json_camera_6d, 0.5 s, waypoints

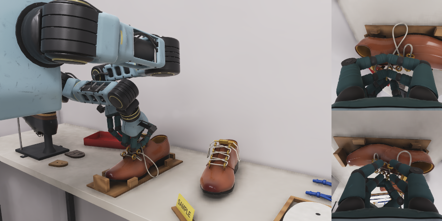R -136 85 981, 32 94 10, 54 -27 80, 11, tips 19 -14 131, 19 13 131, -19 14 131, -19 -14 131. L -80 109 955, 18 70 69, -60 64 -48, 0, tips 19 5 108, 19 -5 109, -19 -5 109, -19 6 109. Base. Camera 396, -2 -98 -18
{"right": {"position": [-0.136, 0.085, 0.981], "rotation": [-0.780, 0.199, 0.594, 0.540, -0.266, 0.798], "gripper": 0.011, "thumb": [0.019, -0.014, 0.131], "index": [0.019, 0.013, 0.131], "middle": [-0.019, 0.014, 0.131], "ring": [-0.019, -0.014, 0.131]}, "left": {"position": [-0.080, 0.109, 0.955], "rotation": [0.778, 0.330, -0.535, -0.602, 0.635, -0.484], "gripper": 0.000, "thumb": [0.019, 0.005, 0.108], "index": [0.019, -0.005, 0.109], "middle": [-0.019, -0.005, 0.109], "ring": [-0.019, 0.006, 0.109]}, "base": [0.000, 0.000, 0.000]}

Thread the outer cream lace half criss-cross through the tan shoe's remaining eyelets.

{"right": {"position": [-0.158, 0.098, 1.014], "rotation": [-0.670, 0.160, 0.725, 0.683, -0.248, 0.687], "gripper": 0.012, "thumb": [0.019, -0.013, 0.131], "index": [0.019, 0.014, 0.131], "middle": [-0.019, 0.014, 0.132], "ring": [-0.019, -0.015, 0.131]}, "left": {"position": [-0.080, 0.109, 0.955], "rotation": [0.773, 0.293, -0.562, -0.596, 0.637, -0.488], "gripper": 0.000, "thumb": [0.019, -0.001, 0.104], "index": [0.019, 0.006, 0.099], "middle": [-0.019, 0.006, 0.099], "ring": [-0.019, -0.005, 0.099]}, "base": [0.000, 0.000, 0.000]}
